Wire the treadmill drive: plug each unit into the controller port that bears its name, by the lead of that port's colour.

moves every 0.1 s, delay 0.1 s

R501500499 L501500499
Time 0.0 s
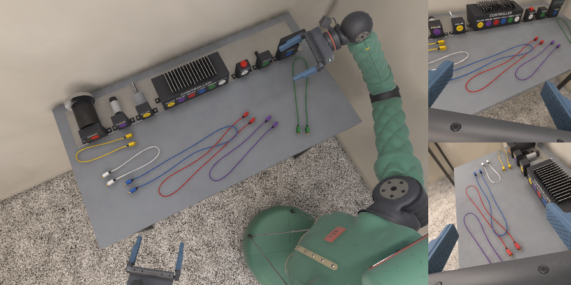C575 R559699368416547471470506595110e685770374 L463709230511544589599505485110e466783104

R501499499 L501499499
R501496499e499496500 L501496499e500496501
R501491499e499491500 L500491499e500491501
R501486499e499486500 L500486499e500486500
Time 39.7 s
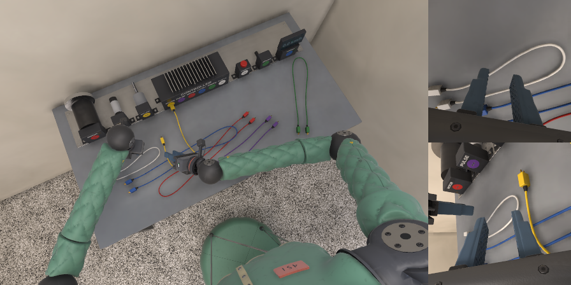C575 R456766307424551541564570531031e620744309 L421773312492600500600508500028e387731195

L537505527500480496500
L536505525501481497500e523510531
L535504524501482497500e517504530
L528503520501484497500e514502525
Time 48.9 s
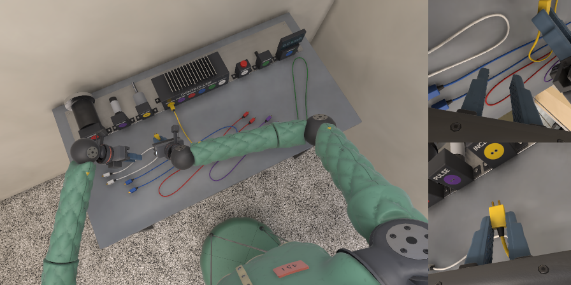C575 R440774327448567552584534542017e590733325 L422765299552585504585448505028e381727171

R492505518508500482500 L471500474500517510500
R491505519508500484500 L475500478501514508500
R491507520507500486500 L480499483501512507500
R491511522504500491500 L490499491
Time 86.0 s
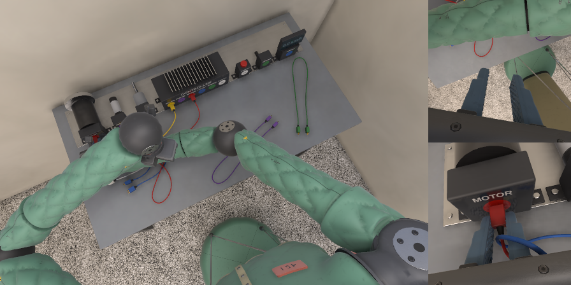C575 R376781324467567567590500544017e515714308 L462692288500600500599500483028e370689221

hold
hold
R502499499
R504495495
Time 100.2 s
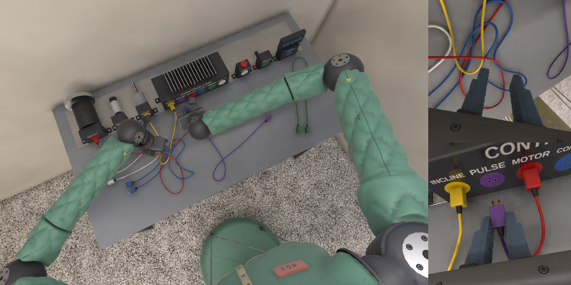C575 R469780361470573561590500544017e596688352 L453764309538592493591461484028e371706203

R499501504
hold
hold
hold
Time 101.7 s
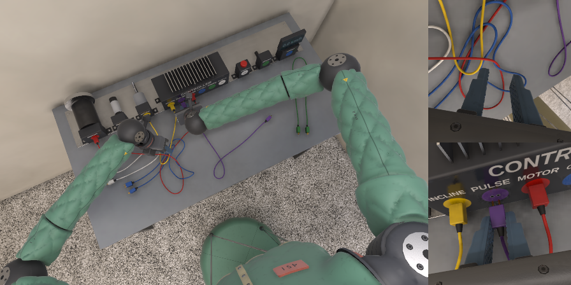C575 R467781365470573561590500544017e596687352 L453764309538592493591461484028e372706203

R497500507
R497500508
R497501509
R495501512
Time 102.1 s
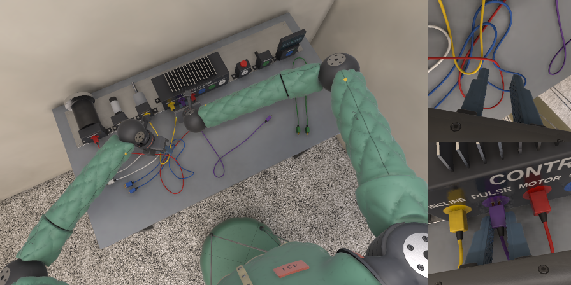C575 R466781367470573561590500544017e595687352 L454764309538592493591461484028e372706203

R495502512
R496502510
R497502508
R499501503
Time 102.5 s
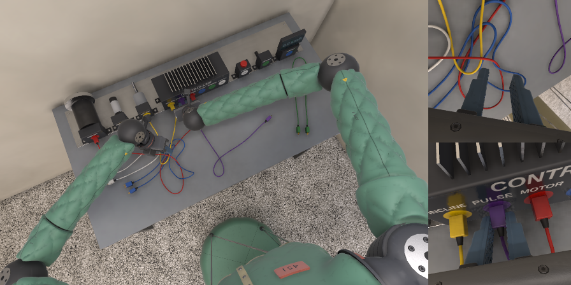C575 R466781368471574561590500544017e594687352 L454764309538592493591461484028e372706203

R502500498
R502500497
hold
hold
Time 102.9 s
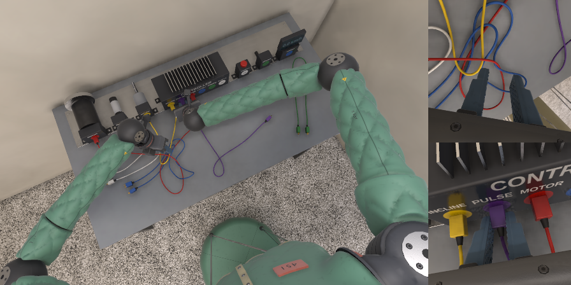C575 R466781368470573562590500544017e595687352 L453764309538592493591461484028e371706203

hold
R501500497500500500514
hold
hold
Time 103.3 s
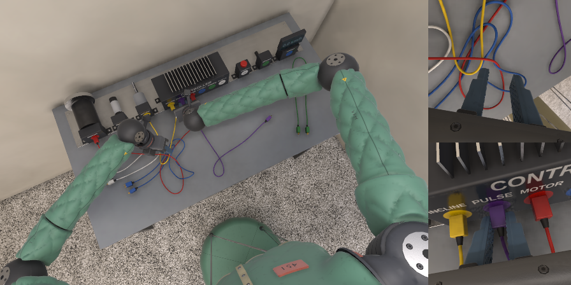C575 R466781368470573562590500544027e595687352 L453764309538592493591461484028e372706203

hold
R502499499
R503496496e499495502
R505491492
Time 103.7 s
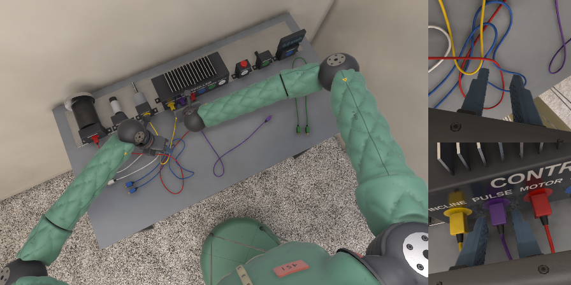C575 R466780367470573562590500544031e595687353 L453764309538592493591461484028e372706203

R508484484500500501500
R514479476499500501500
R521478468498500503500
R527481463498500505500 L503500500500501501500
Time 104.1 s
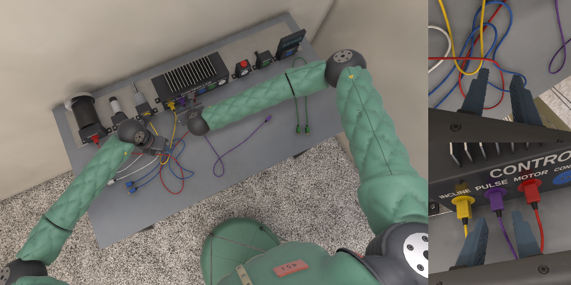C575 R472772358469573561590502544031e601684353 L453764309538592493591461484028e372706203

R532485459498500507500 L512501504501502502500
R534486458497500508500 L524503508501504502500
R536486457497500509500e542502491 L538505513501506504500
R537486456497500509500 L548506517501508505500
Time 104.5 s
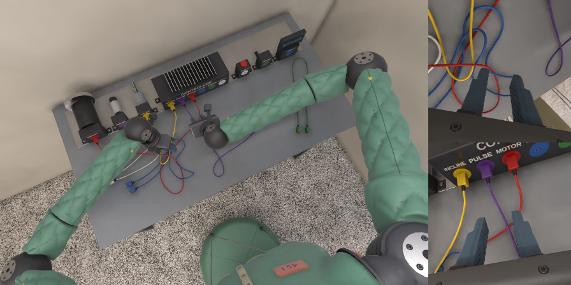C575 R485766342461572558589514544031e618685351 L462765313535593492591464479028e375708211

R536487456497500508500 L553506519502509506500
R535487457497500508500 L554506519502509505500
R535486457497500508500 L554505519502509505500
R535486457497500509500e540502484 L554506520502508505500
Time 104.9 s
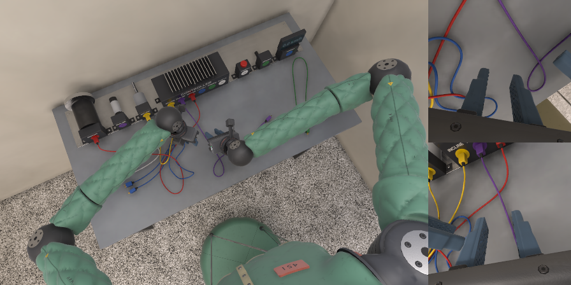C575 R501760324453569554587526543031e635687345 L483768321527596490590471467028e388712231

R533487458497500508500 L554506520503508505500
R530489461497500507500 L553505520503509505500
R524491469497500506500 L554506519503509505500
R516494479498500504500 L554506520503509505500
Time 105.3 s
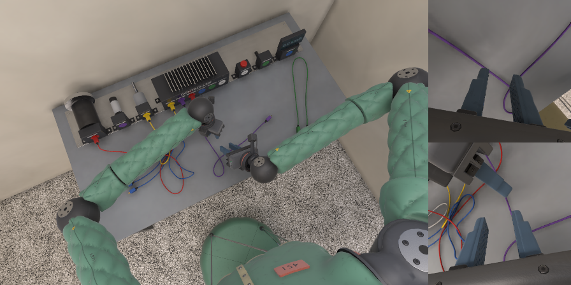C575 R514755310446567551584537541031e650688339 L505770331518598490587479455028e404714250

R507497491 L553506519504509505500
L554505520504509505500
L553505520504509504500
R499500498 L553505520504509504500
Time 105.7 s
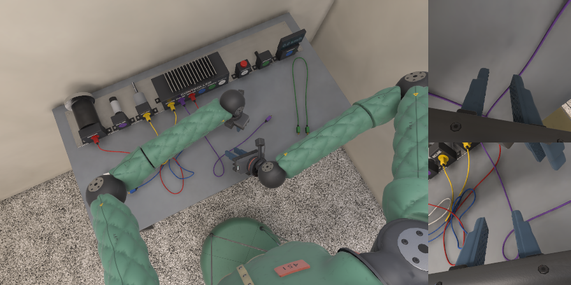C575 R516754308445566551583538541031e652688338 L527773340510599492581487443028e424713266

L552505520504509504500
L555505520504509504500
L552505519504508504500
L551505518505508504500
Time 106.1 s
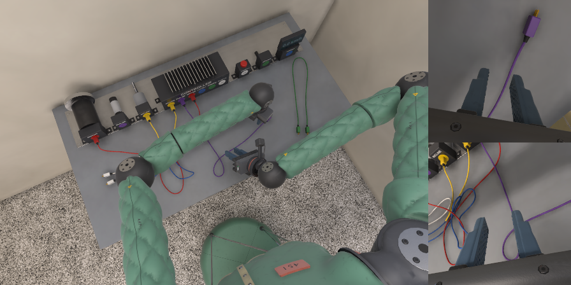C575 R516754307445566551583538541031e652688338 L549775349503600496574495433028e445711279

L542503516504507503500
L531502512503505502500
L516501506502503501500
hold
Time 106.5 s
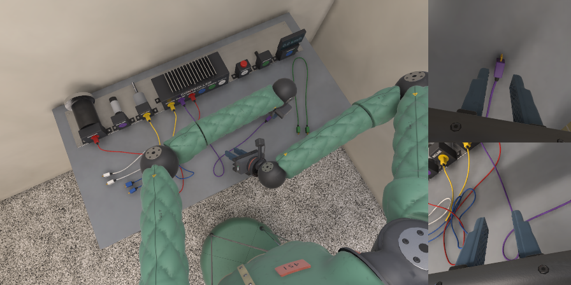C575 R516754307445566551583538541031e652688338 L563776355499600500569500428028e460708285

hold
hold
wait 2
R499501498 L499500498
R498501498 L498500498
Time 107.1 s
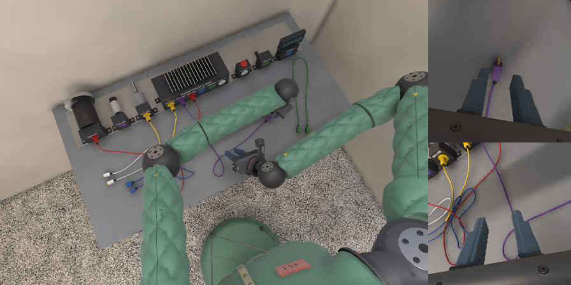C575 R516754307445566551583538541031e652688338 L563776355500600500569500427028e460708285

L498500498
hold
hold
L499507499500498500500
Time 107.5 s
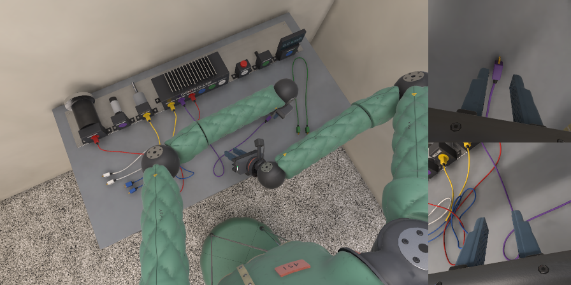C575 R515754307445566551583538541031e651688338 L562776355500600500569500427028e459708284

L499515499500497499500
L499523499500497499500
L499525500501497500500
L500522500
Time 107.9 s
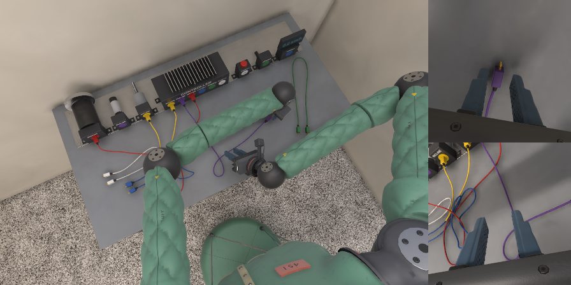C575 R515754307445566551583538541031e651688338 L562784355500600500572500430028e461711283

L500516499
L500507499500500499500
hold
hold
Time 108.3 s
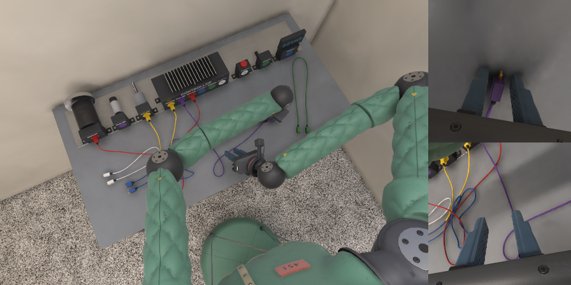C575 R515754307445566551583538541031e651688338 L562788355501600500572500431028e462713282

L500500499500500500472
hold
hold
hold
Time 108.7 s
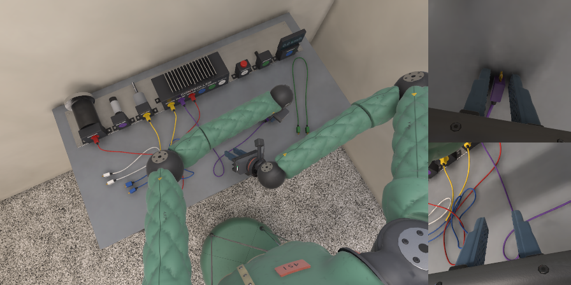C575 R515754307445566551583538541031e651688338 L562789355501600500572500431012e462713282

hold
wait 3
L499492498
L497485498500499500500e497498500
L491481497499496499500
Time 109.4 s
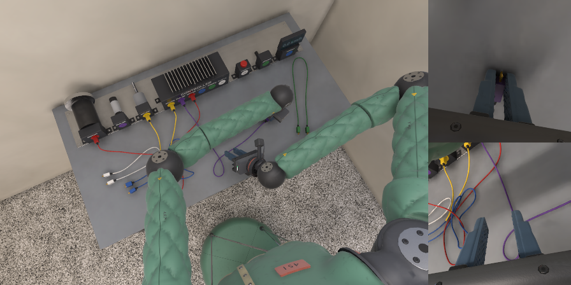C575 R515754307445566551583538541031e651688338 L562787355501600500572500431012e461712282

L483482494497493497500
L472487492495489494500
L465491489494486492500
L460495488494484491500
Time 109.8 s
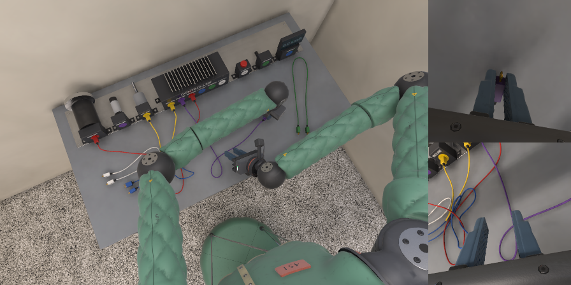C575 R515754307445566551583538541031e651688338 L554780353507600496580492440012e449714277

R499501500500500501500 L459495488494483491500
R492504504499500503500 L458496488494482491500
R483508509498500507500 L460496489495483490500
R470513517496500512500e491508501 L460496490495483490500
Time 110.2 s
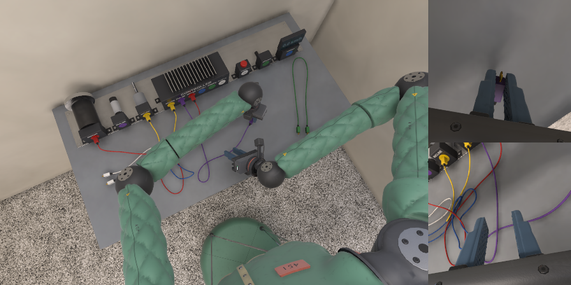C575 R513755309443565550582541540031e651689338 L537778348521597492590477463012e431720265

R461517523494501515500e488512502 L460496490496483490500
R455519528493501517500e484518500 L459495490497483489500
R457519525494501517500e485522497 L460495490498484489500
R466515520495501514500e488519497 L460495490498483489500
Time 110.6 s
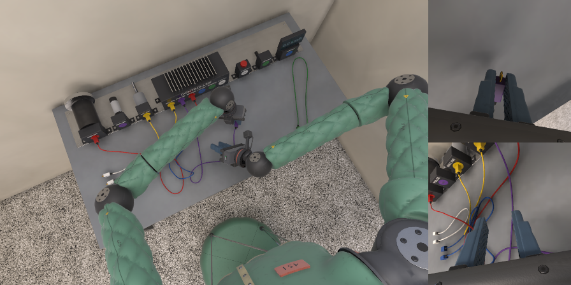C575 R497762318431556545572560535031e645696337 L521776344538593495591462486012e416726250

R476511514496500511500e491516496 L458495491499483489500
R487506508e495509498 L458495491500483489500
Re497504499 L459494492501483489500
L459495492501483489500
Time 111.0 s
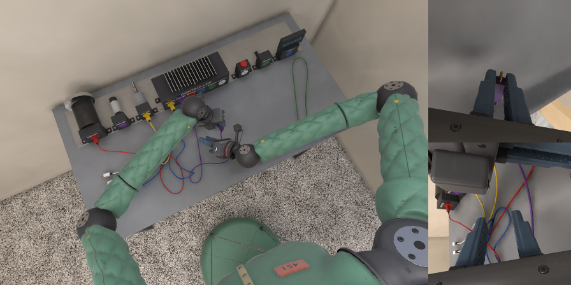C575 R488766324424549543564570531031e643700336 L504774340551586505585448508012e404730231

L459495492502483489500
L459495493503483489500
L461495494503484490500
L467496494503487492500
